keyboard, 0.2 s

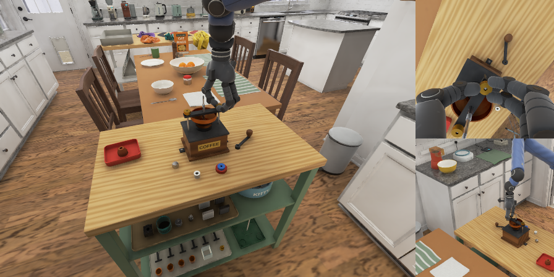R 41 354 640, 0 100 0, 72 0 -70, 11, tips 0 -19 158, 15 15 159, -15 14 159. Base. Head -3 38. Camera 525, 0 62 79, 100 0 0

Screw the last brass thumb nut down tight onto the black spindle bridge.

> e22 x11
